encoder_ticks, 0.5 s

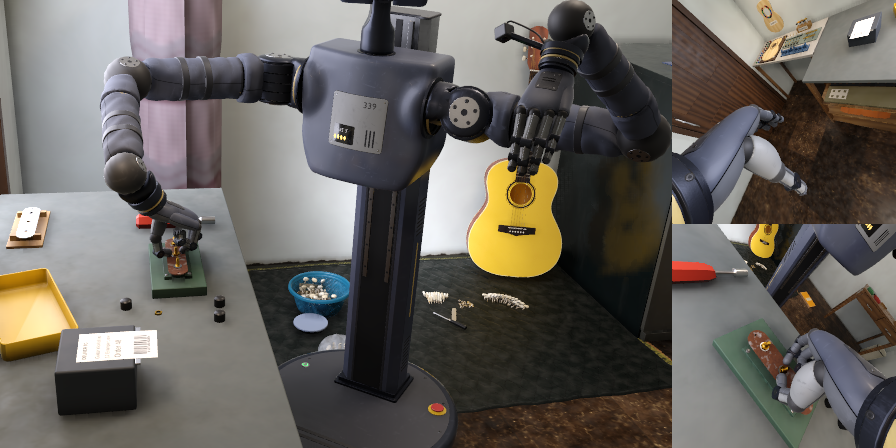R joints 95 40 -111 84 130 -88 -117, 468 -205 36, 0 -1 -100, -90 45 0, 8, tips 18 30 107, 18 61 108, 6 44 65, -10 42 58, -22 42 52. L joints 19 92 30 118 97 -100 29, 374 411 346, 0 0 -100, -100 0 0, 96, tips 15 12 123, 21 -106 124, 4 -106 125, -13 -107 122, -28 -104 102. Torso joints 587. Camera 1607 669 740, -83 -39 -40, -45 89 6
3126,2501,783,3001,3524,1045,716,8,18,30,107,18,61,108,6,44,65,-10,42,58,-22,42,52,2262,3090,2386,3385,3149,916,2375,96,15,12,123,21,-106,124,4,-106,125,-13,-107,122,-28,-104,102,587

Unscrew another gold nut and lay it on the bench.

3185,2710,722,3217,3489,1475,1294,6,18,31,106,17,62,108,6,43,73,-10,41,64,-21,39,58,2262,3092,2386,3383,3150,917,2374,96,15,12,123,21,-106,124,4,-106,125,-13,-107,122,-28,-104,102,587
